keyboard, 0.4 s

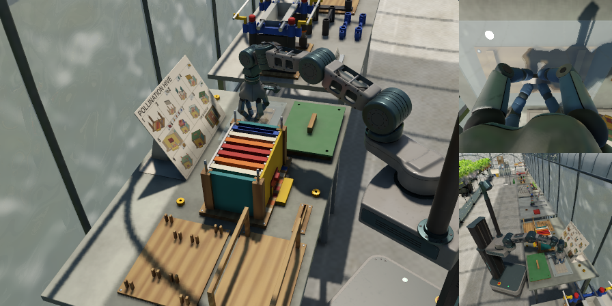R 24 1038 1527, 0 100 0, -90 -1 -43, 20, tips 0 -19 155, 20 0 157, 0 20 157, -20 0 157. Base. Camera 1061, -4 62 78, 100 7 0

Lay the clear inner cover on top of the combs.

> d5 r72 s6 q1 x15 thumb 0 -1 1
